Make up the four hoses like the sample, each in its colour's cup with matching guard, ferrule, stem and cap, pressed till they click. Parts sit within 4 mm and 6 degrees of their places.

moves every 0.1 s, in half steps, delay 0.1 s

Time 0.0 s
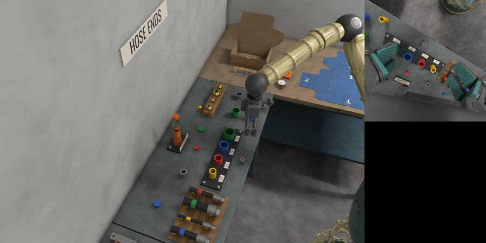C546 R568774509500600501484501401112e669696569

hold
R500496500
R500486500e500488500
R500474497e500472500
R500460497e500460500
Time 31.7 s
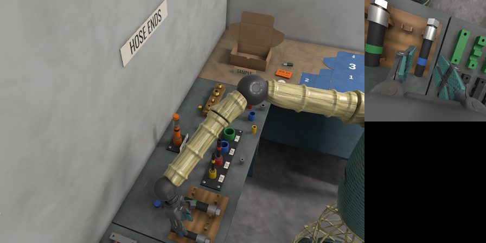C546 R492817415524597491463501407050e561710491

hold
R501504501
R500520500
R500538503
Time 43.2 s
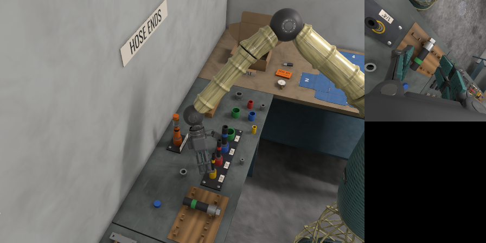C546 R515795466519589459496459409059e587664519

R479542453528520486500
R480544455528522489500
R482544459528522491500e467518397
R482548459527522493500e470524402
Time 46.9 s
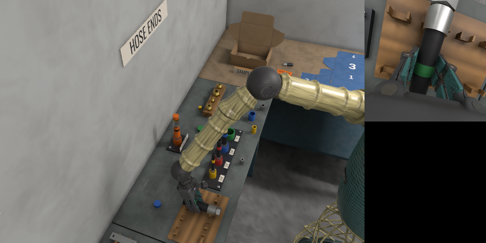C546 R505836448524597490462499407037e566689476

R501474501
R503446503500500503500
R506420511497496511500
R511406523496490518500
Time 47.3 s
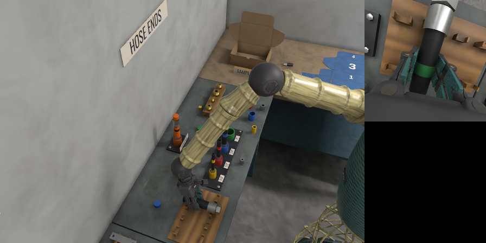C546 R506824450518598490465497407037e570680477

R516404541494488523500
R523408554494486525500
R527410561494486528500
R527408561496488527500
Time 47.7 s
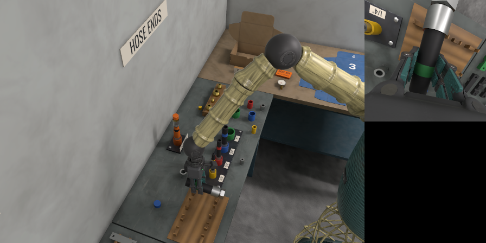C546 R511805462498599487476487404037e584658488

R527410561496488527500
R527414561496488527500
R528414565497490528500
R533418569497492528500
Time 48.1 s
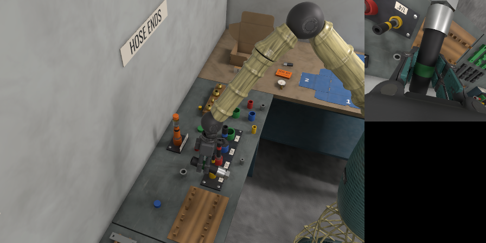C546 R516789474480597485486482403037e602641503

R536424572499492530500
R534430576500492528500
R536436581500494528500
R538444586501496530500
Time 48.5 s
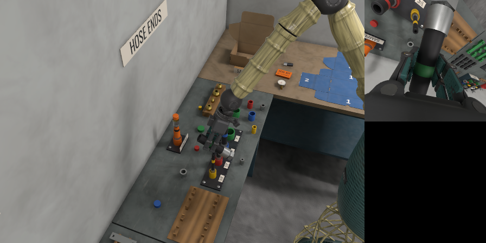C546 R524774491459590482497479402037e623631520

R541454589501496530500
R543462590503496528500
R544472595503498528500
R545480596503500528500
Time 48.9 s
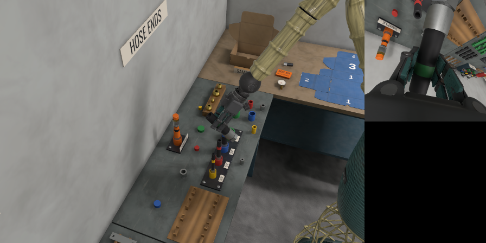C546 R533766511440578482504481402037e644630538

R545490596503502528500
R544498597504502530500e575530578
R544510597506504528500e567538575
R544520595506504528500e561550580
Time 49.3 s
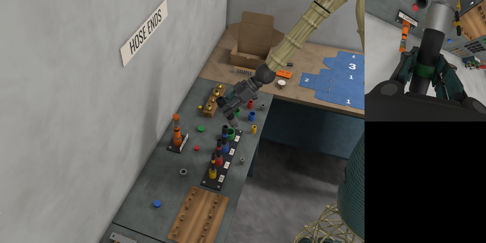C546 R543765532424563485507486401037e661636557

R541538589507506530500e541562581
R536556581507508530500e517574579
R528576562509510528500
R520590542509508528500
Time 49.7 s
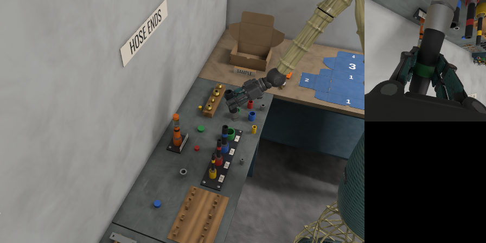C546 R551777549411545492505492400037e666652574

R510590521509508525500
R503584508509508523500
R501572501507508518500
R501560499504504510500
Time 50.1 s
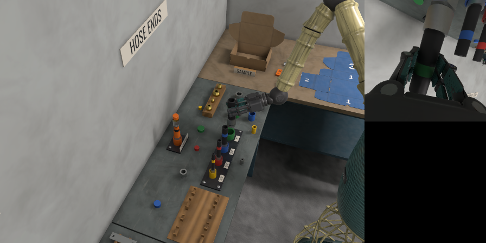C546 R552795553404528500500499400037e654674587

R503540497501502504500e486556523
R501516496e496528510
Re497508503
hold
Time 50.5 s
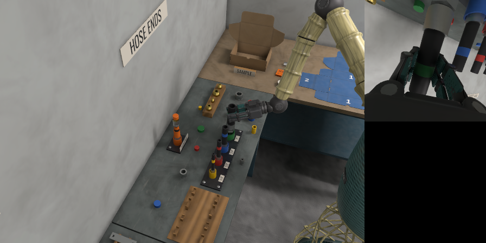C546 R553801553404526501499500400037e652681590

hold
hold
hold
R500496497501500501500
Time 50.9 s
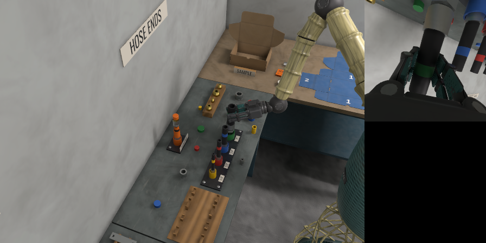C546 R552801552404527501499500400037e652681590

hold
hold
hold
hold
R501506501
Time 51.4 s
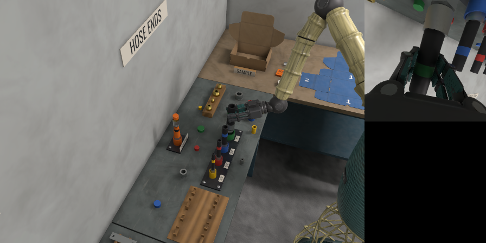C546 R552801552403526501499500400037e652681590

R500514503
R500518503
R500520500
R501522499
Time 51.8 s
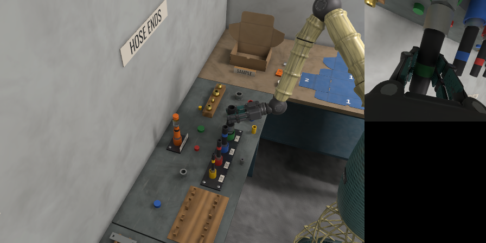C546 R552805553403526501499500400037e650685591

R501528499
R501534499
R501534499
R501526499
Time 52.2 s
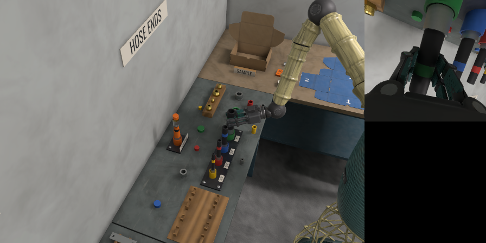C546 R552812553403526501499500400037e647691593

R501518499
R501506499
hold
hold
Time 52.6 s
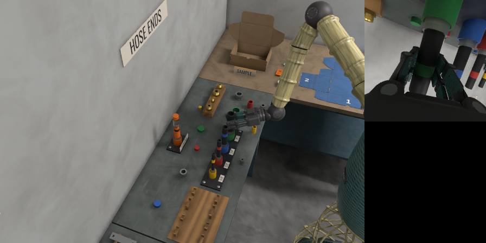C546 R552815553403526501499500400037e645693593

R501500499501500499521
hold
hold
hold
R503496497
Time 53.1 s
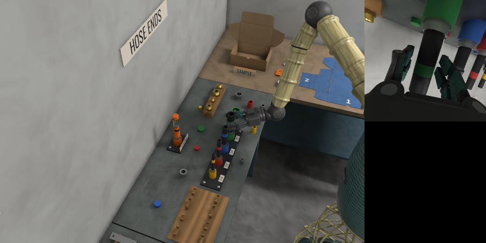C546 R552815553404526501499501400058e645693593

R517480497
R535462499
R550448501
R555446501
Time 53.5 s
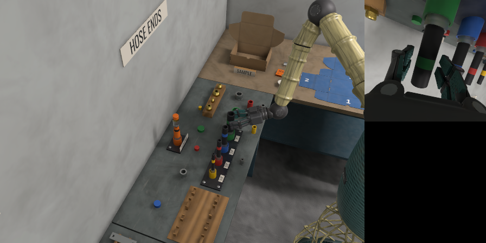C546 R558809553404527501499501400058e653686593

R547468504494498492500
R533494507490496482500
R524508510489496475500
R524512507486496469487
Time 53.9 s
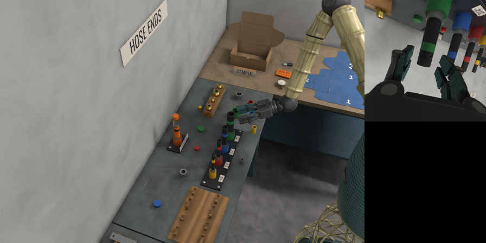C546 R567804554406535498501496400058e660675589

R523510506486498466500
R521512504489500463500
R520514506491502463500
R517514506491504463500
